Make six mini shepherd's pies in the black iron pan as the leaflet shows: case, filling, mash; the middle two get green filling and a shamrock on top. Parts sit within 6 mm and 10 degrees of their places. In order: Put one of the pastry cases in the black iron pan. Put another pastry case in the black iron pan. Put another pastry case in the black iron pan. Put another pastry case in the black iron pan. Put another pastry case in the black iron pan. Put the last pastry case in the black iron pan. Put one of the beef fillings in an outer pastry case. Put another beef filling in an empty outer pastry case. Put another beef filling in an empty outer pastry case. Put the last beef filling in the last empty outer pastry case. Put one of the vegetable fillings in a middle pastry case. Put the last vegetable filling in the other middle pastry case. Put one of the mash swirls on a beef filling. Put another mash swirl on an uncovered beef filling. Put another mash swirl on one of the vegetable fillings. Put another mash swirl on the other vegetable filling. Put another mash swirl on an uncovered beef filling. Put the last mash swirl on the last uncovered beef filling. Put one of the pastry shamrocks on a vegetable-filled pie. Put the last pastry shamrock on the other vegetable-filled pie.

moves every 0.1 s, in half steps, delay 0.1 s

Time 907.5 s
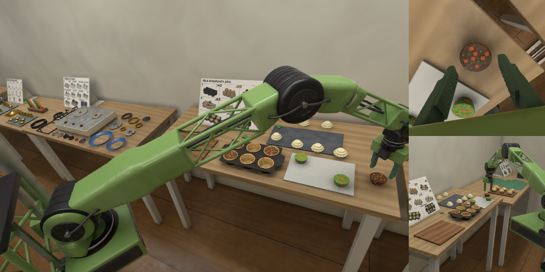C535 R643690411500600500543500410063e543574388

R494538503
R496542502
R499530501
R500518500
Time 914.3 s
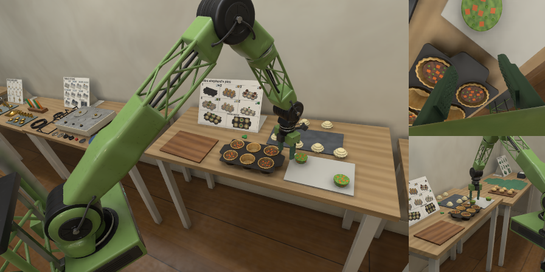C535 R567687451500600500543500410063e511529420

R571510505
R545516503
hold
hold
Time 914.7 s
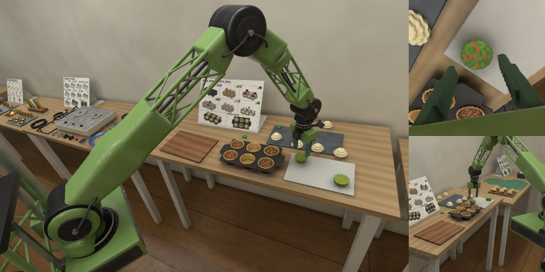C535 R580689452500600500543500410063e515536419

hold
hold
R499518501500500500509
R496534502
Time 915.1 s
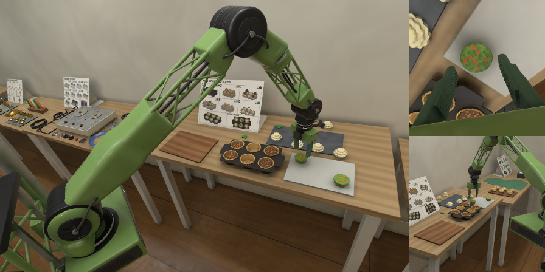C535 R580689452500600500543500410063e516536419

R499538501
R499526499
R499518499
R500516500
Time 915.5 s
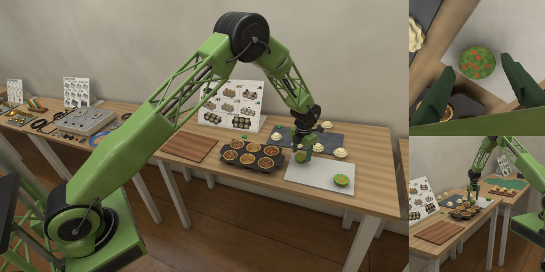C535 R580696452500600500543500410072e518541420

hold
hold
hold
hold
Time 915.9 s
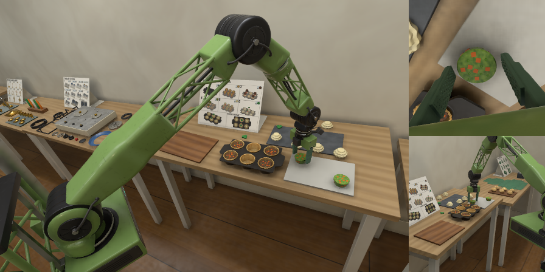C535 R580697453500600500543500410072e518541421

R500500500500500500477
hold
hold
hold
hold
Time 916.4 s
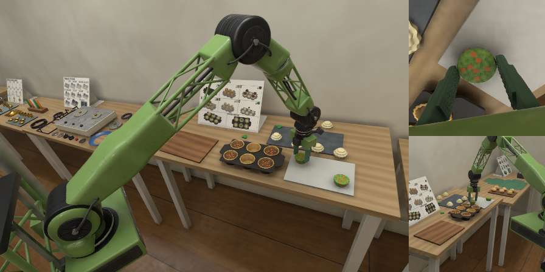C535 R580697453500600500543500410056e518541421

hold
R499496501500500500492
R496478502
R487458502
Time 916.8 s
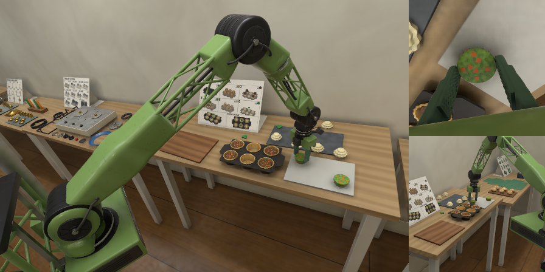C535 R579697453500600500543500410056e517540421

R456450504
R424454509
R403464512
R396476514
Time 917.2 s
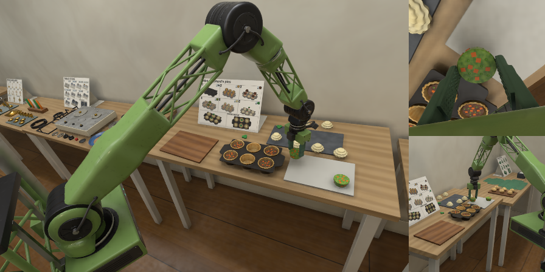C535 R568687454501600500543500410056e508527422

R394486512
R393490514
R393492514
R393494514
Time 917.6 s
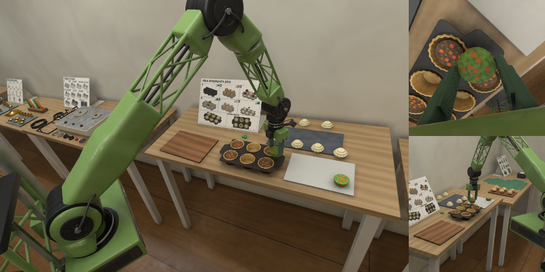C535 R545684457501600500543500410056e497518427

R394494512
R397496512
R416506510
R439516507
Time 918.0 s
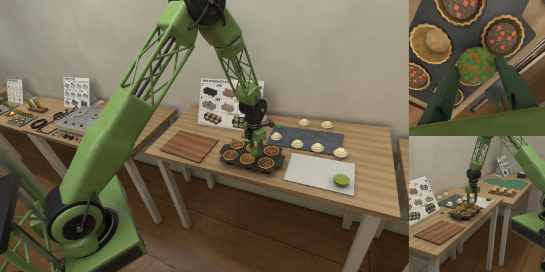C535 R523683460501600500543500410056e488512434

R469514504
R490506502
hold
hold
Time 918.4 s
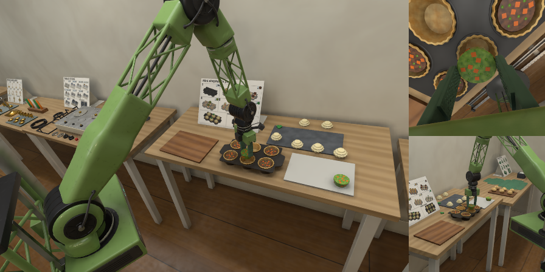C535 R517685460500600500543500410056e487513436

R500518500
R500536500
R501540501
R500528500
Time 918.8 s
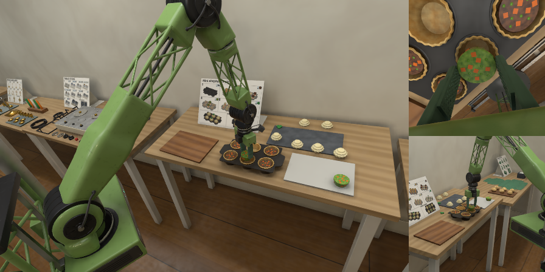C535 R517690460500600500543500410056e490518438

R499518499
R500514500
R500508500
hold
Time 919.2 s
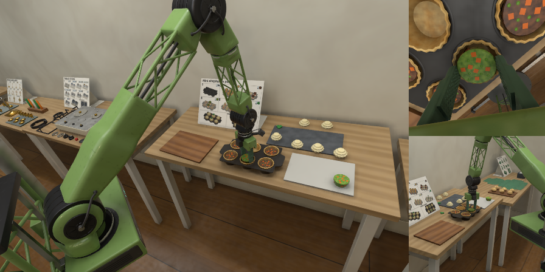C535 R517694460500600500543500410056e491520439

R500500500
hold
R500500500500500500514
R500500500500500500507
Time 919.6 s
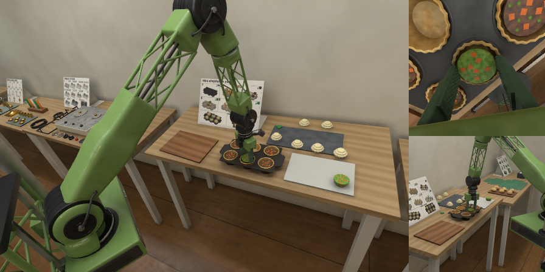C535 R517694460500600500543500410059e491521439

hold
R500500500
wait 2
R501496499
R517484491
R536474481
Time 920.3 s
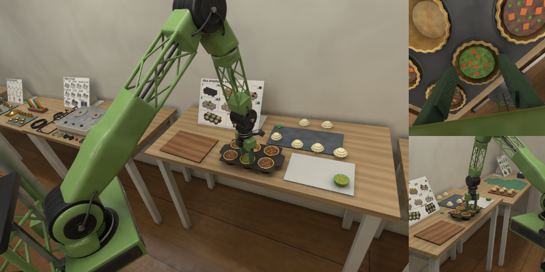C535 R518694460500600500543500410063e491519438

R562478467
R581488455
R594494450
R594496450
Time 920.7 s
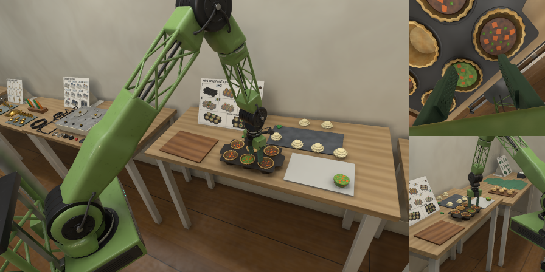C535 R532690452500600500543500410063e499519427

R593496452
R594496450
R595496449
R592496449
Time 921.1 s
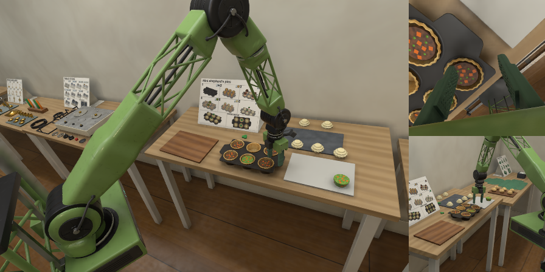C535 R552689442500600500543500410063e508523416

R591494450
R594494450
R594496450
R594498450
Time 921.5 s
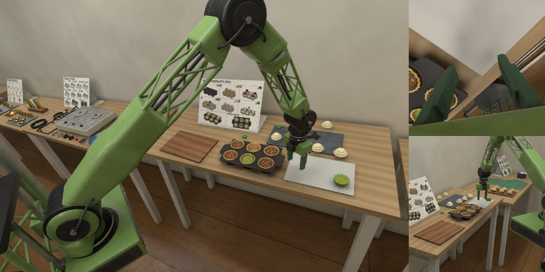C535 R572688431500600500543500410063e516528405

R594494450
R594494450
R594496450
R590498452
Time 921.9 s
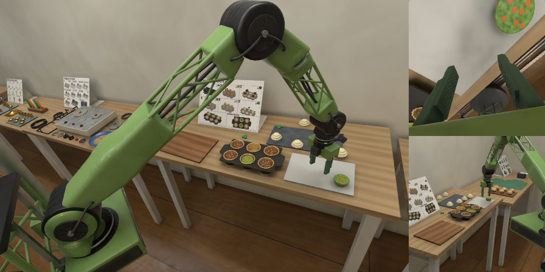C535 R592687420500600500543500410063e524535396

R573508461
R552518472
R526516486
hold
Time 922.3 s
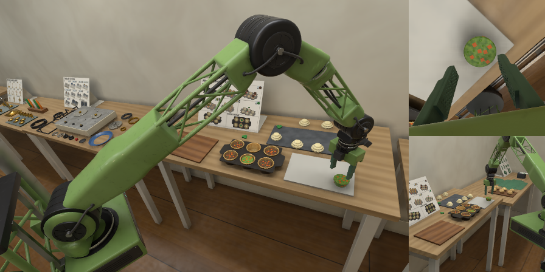C535 R607689412500600500543500410063e530542391

R501498501
hold
R500504500500500500509
R500516500
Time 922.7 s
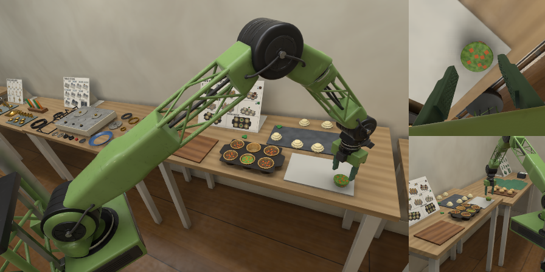C535 R607689412500600500543500410063e530542391

R500532500
R500536500
R500528500
R500518500
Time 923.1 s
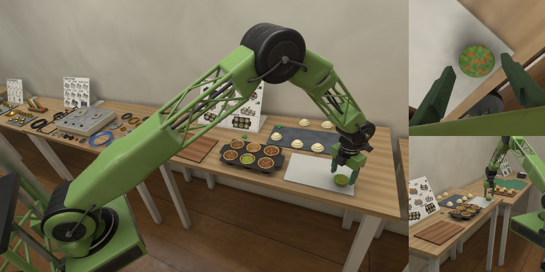C535 R607695412500600500543500410072e532547392

R500512500
R500506500
R500502500
hold
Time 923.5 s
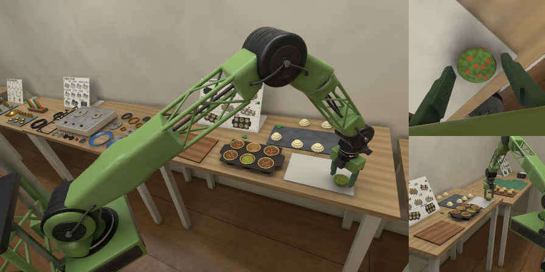C535 R607697412500600500543500410072e533548392

hold
R500500500500500500477
hold
hold
hold
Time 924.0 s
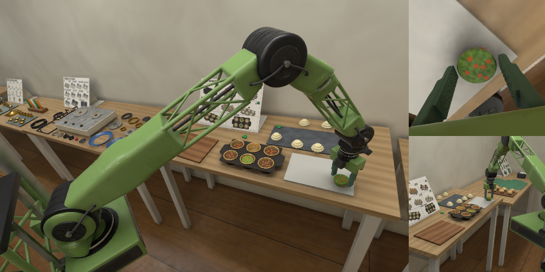C535 R607697412500600500543500410057e533548392

hold
hold
R499496501
R496478504500500500490
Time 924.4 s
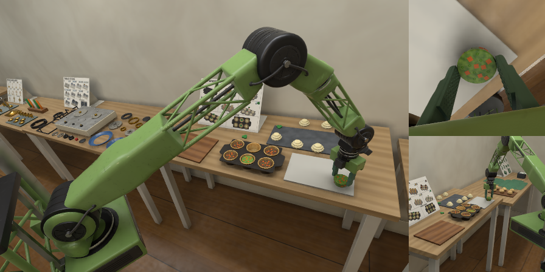C535 R607697412500600500543500410056e532548392

R486460512
R459456536
R431466559
R419478572
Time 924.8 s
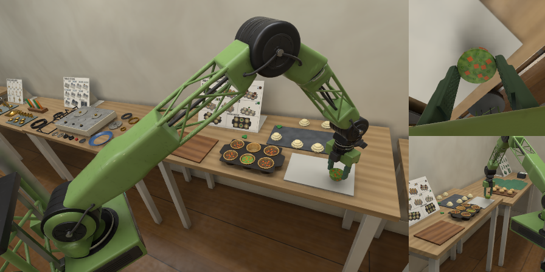C535 R599689420500600500543500410056e526539396

R416486572
R416492572
R414492573
R414490573
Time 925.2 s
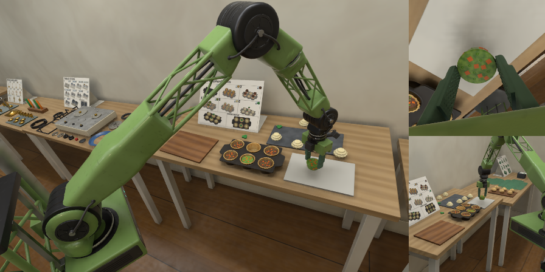C535 R581687435500600500543500410056e517531408

R416492572
R416494572
R416492575
R416490575
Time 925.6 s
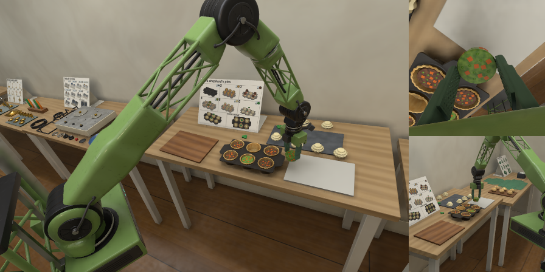C535 R562685451500600500543500410056e507525420

R414492573
R416492572
R417490573
R414492573
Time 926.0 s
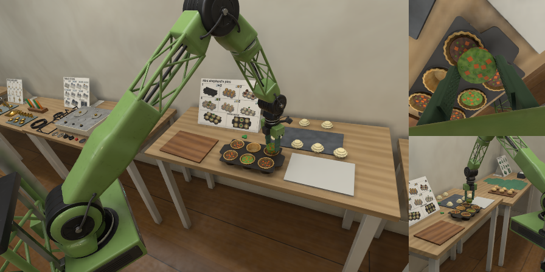C535 R544684467500600500543500410056e496521433

R417496571
R432506557
R454514542
R477514522
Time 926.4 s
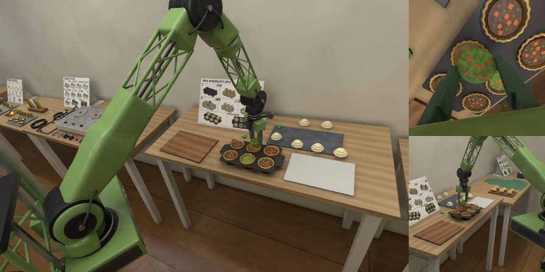C535 R530685479500600500543500410056e487520443

R490506508
hold
hold
R500518500
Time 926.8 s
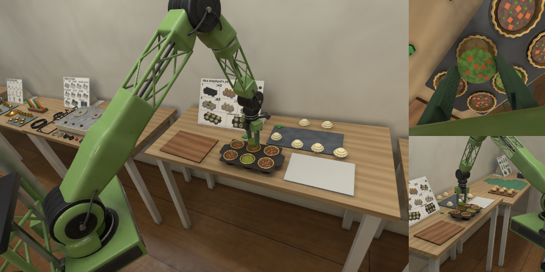C535 R528685480500600500543500410056e487520444

R500536500
R501540501
R501528501
R499518499
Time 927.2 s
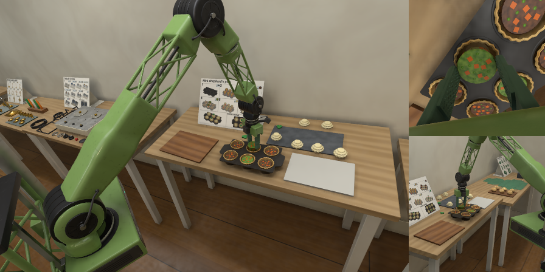C535 R528692480500600500543500410056e490526446

R500516500
hold
hold
hold
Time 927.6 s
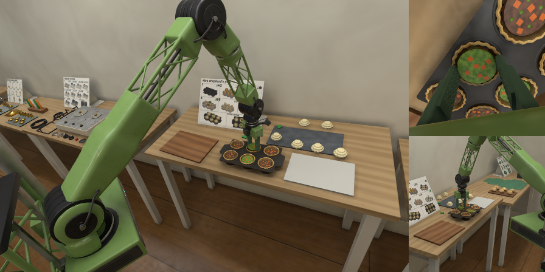C535 R528694480500600500543500410056e490527447

hold
R500500500500500500514
R500500500500500500507
hold
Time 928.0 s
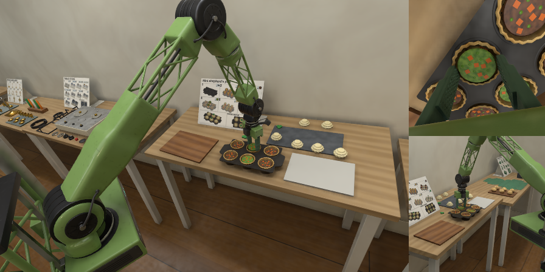C535 R528694480500600500543500410063e490527447

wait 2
R500498500
R501496501
R515484508500498500500
R531474520500494500500
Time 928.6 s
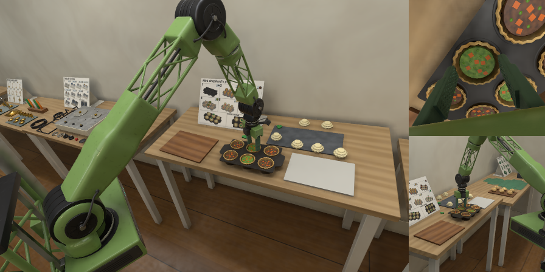C535 R530693481500600500543500410063e490527446

R553474534500490500500
R572482549500488500500
R583488554500488500500
R583488554500488500500
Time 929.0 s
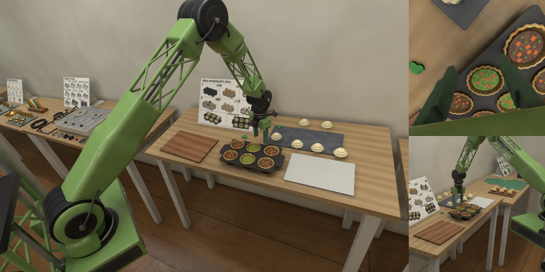C535 R544688490500600500551500414063e493531447

R583490554500488500500
R580492554501488499500
R566504544501490499500
R548512530501492499500
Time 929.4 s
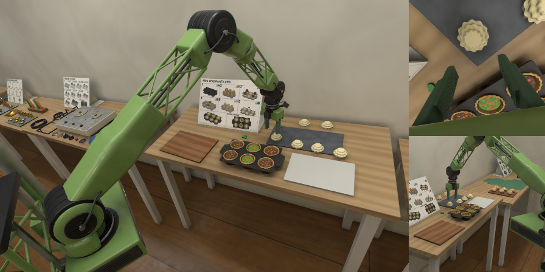C535 R560687501500600500558500418063e499541449

R526514516
hold
hold
hold
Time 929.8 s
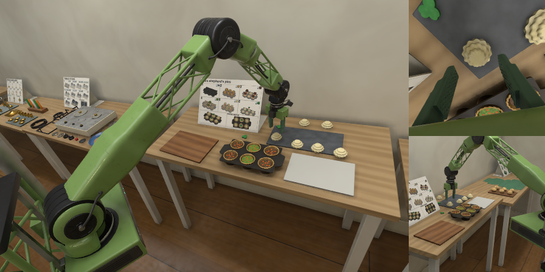C535 R563688503500600500559500419063e500544450

hold
R500500500
R500514500500498500507
R500542500500494500500
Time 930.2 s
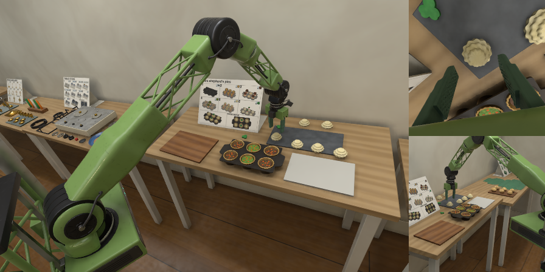C535 R563689503500600500560500420064e500545450

R500556500500494500500
R500550500
R500536500
R500526500
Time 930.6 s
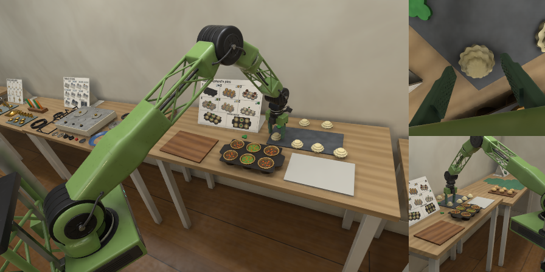C535 R563700503500600500562500421070e503552452

R500516500
R499506499
hold
hold
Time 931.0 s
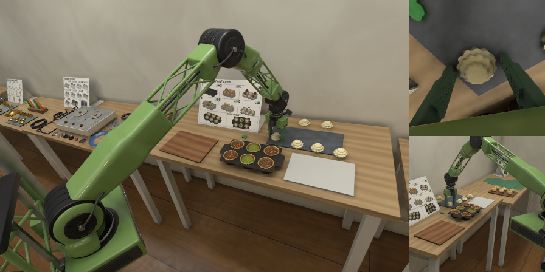C535 R563702503500600500562500421070e503554453

hold
R500500500500500500478
hold
hold
hold
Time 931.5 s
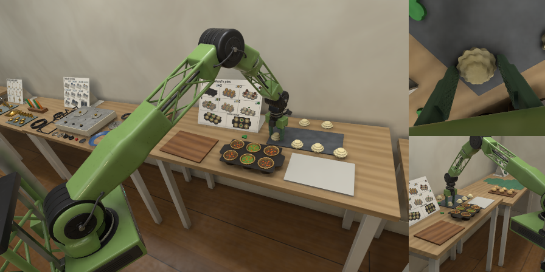C535 R563702503500600500562500421056e503554453

hold
hold
R499488499
R496468499500500500490
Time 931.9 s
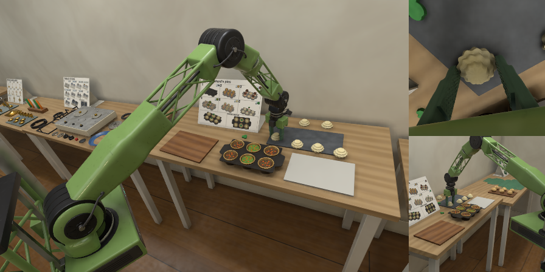C535 R563701503500600500562500421055e503553452

R475452488
R445448474500502500500
R422456461
R410470456499502501500
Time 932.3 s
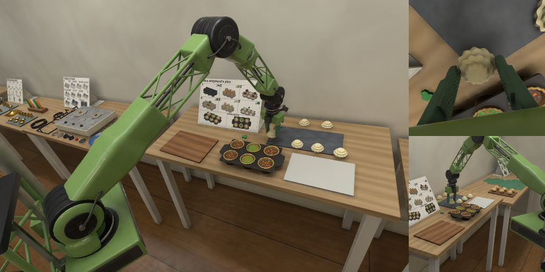C535 R553691498501600501561500421055e497539450

R406484455499504501500
R403490455
R401492454499502501500
R404494454499502501500
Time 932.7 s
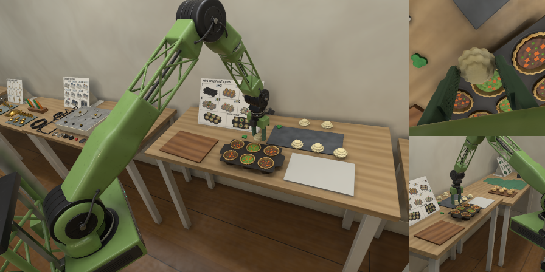C535 R532689488501600501559500420055e488526448

R404492454499504501500
R404492454
R404494454499502501500
R404496454499502501500
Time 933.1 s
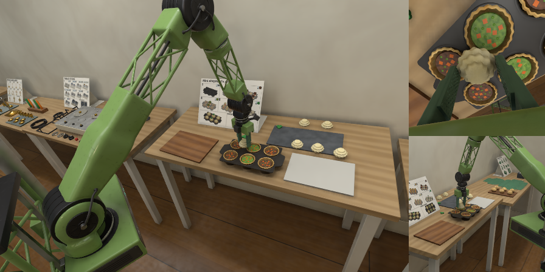C535 R512688478500600500558500418055e480517448

R415500460500502500500
R433512469500502500500
R461516481499502501500
R484510491
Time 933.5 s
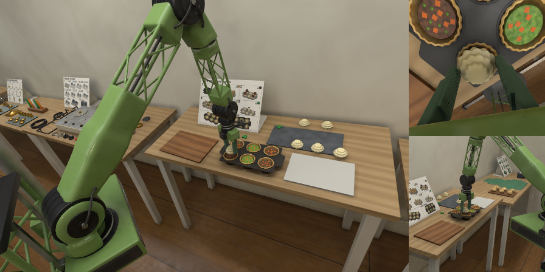C535 R498689472500600500556500417055e476515449

hold
hold
hold
R500512500
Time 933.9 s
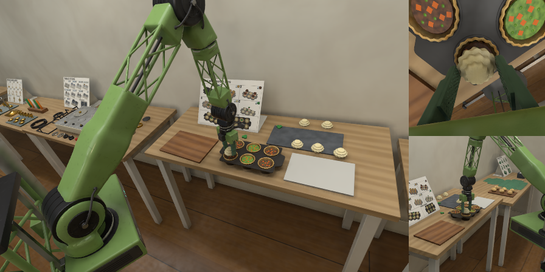C535 R497690471500600500556500417055e476515449

R499524501500498500500
R499524501
R500516500
hold
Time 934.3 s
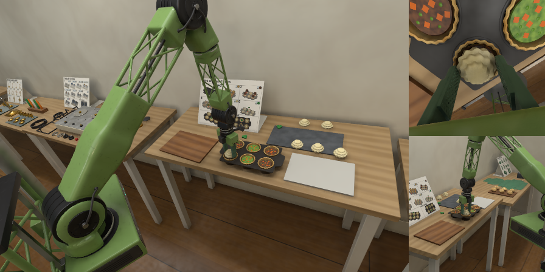C535 R497694471500600500557500418055e478518451

R500504500
hold
hold
R500500500500500500515
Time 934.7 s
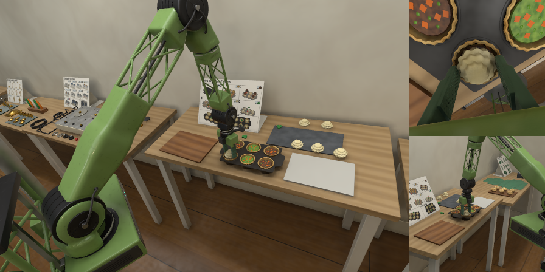C535 R497694471500600500557500418055e478519451

R500498500500500500508
hold
hold
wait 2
R503496500
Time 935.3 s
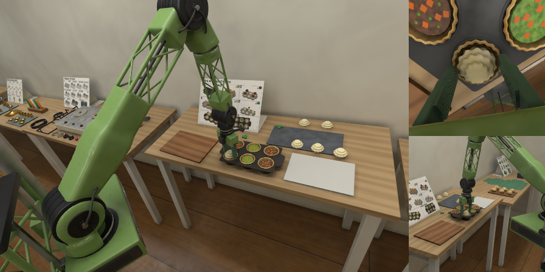C535 R497694471500600500557500418063e478519451

R510480501
R524464503
R557468506500498500500
R591484510
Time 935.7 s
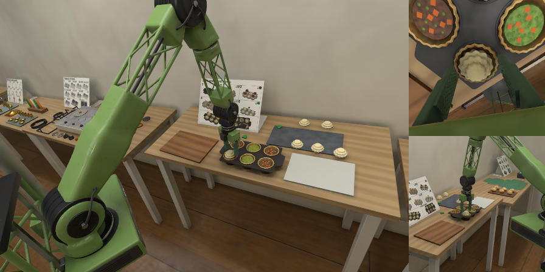C535 R503688472500600500557500418063e478515447

R607494513500498500500
R605496512
R605498512
R607498513500498500500
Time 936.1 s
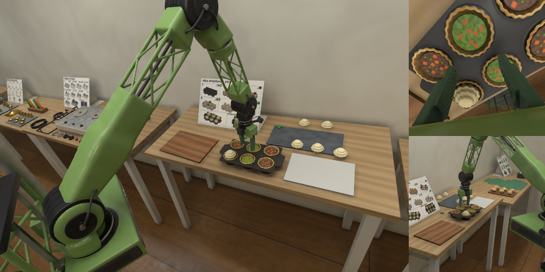C535 R526688475500600500558500419063e488520442

R605496512
R605498512501498499500
R607498513
R607498513501498499500
